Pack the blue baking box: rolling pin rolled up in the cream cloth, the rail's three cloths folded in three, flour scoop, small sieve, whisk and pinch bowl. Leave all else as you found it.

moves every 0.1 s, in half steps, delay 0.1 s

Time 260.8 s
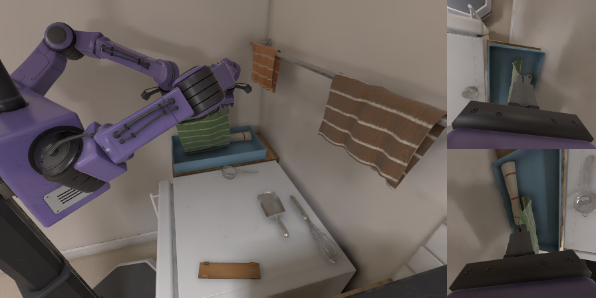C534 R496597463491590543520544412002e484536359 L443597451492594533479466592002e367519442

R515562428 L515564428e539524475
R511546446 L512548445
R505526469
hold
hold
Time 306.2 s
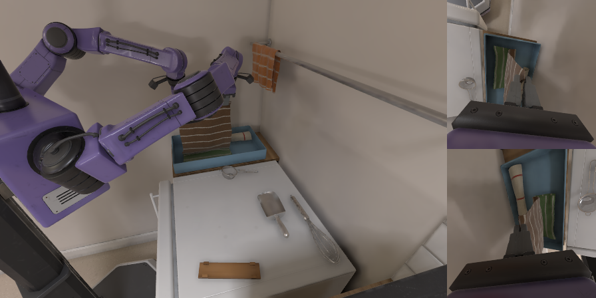C534 R498588468490590543519544412002e483539364 L450588457492594534479466592010e372518434

R513562439 L513560439e520532511
R513564439 L513562442e523534508
R513568442 L513568442e524540510
R512566445 L511568446e525540507
R508550460 L507550461
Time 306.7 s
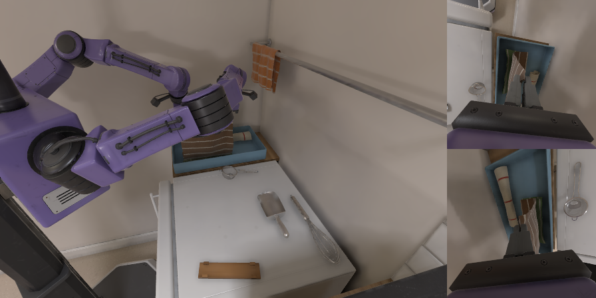C534 R500601456490590543519544412002e489543351 L453601445492594534479466592010e376525435

L504528478
hold
hold
hold
hold
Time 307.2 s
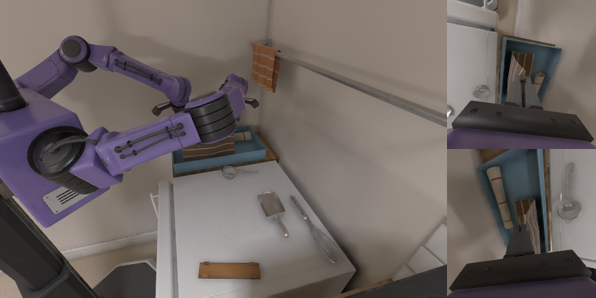C534 R501606452490590543519544412002e491545347 L454606441493594533479466592010e379528436

hold
hold
hold
hold
hold
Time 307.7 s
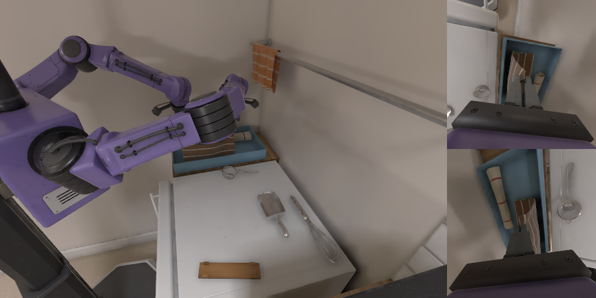C534 R501606452490590543519544412002e491545347 L454606441492594533479466592010e379528436

R498520511 L496518512
R495538523 L495538523
R493552535 L491552536
R491554546 L490556544
R488552555 L487552554
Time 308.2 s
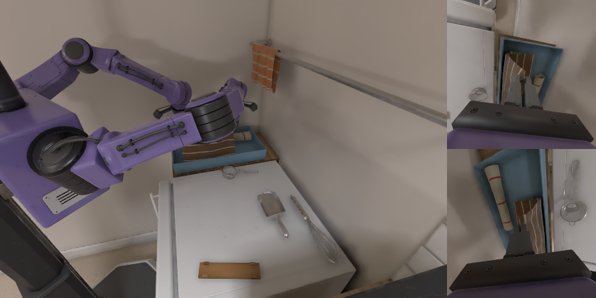C534 R501611455490590542520544412002e490546350 L453611445492594533479466592010e379530437

R485548565 L485548565
R482544579 L479544578e485524545
R479540591 L478542589e481526550
R477538599 L474540599e478528552
R477536602 L475538603
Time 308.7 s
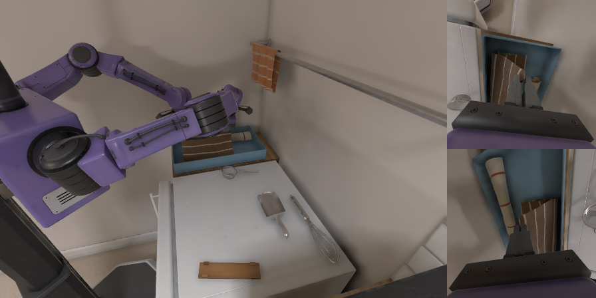C534 R498621470490590542519544412002e487552364 L450621459492594533479466592010e378535444

R478538597 L476536598
R480536585 L478536587
R484538568 L482538569
R487540548 L487540548
R495546523 L495544523
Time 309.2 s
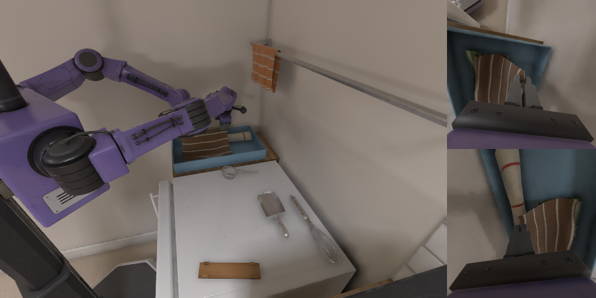C534 R493628487490590542520543412002e475562384 L446628476492594533479466592010e374540452

R500550500 L500548500
R506552481 L503550480
R510550469 L507550465e519528492
R511546460503500500500 L508546460503500500500
R510542456504500499500 L510542456506500501500
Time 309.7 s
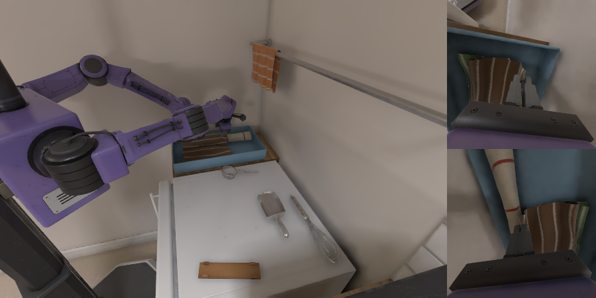C534 R494638486490590543520544412002e473567386 L446638475492594533479466592010e376545452

R511536450506500501500e548502444 L511538453508500501500
R512532445508498501500 L511534446511500502500e529524472
R513528439508498501500 L513530439511500502500e526528474
R514526434508500501500 L514526434511500502500e525534477
R515522428508500501500 L515524428511500502500e526538474
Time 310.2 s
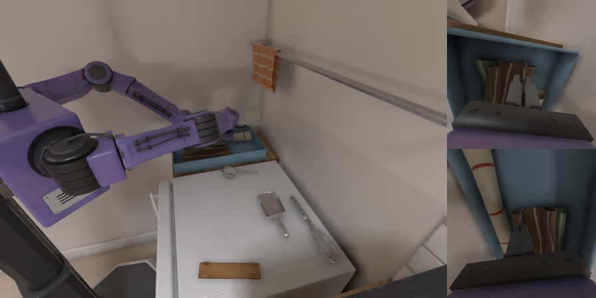C534 R496645476489588547520548414002e482567375 L448645465491592539480460589010e381550448

R515518428507500503500 L515518428511500502500e521540478
R511510446 L511512446e517532483
R507506468
L502502489
hold
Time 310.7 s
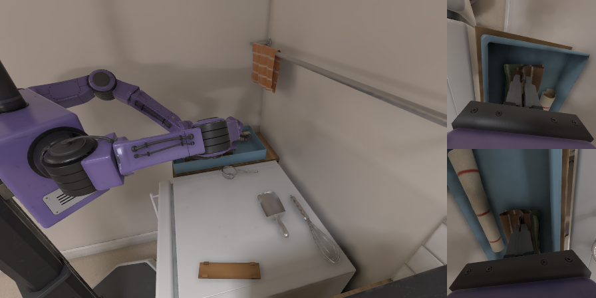C534 R498648465488586550519551416002e489566363 L451648454490589544480455587010e385556444

hold
R500498500502500499500
hold
hold
R500500500
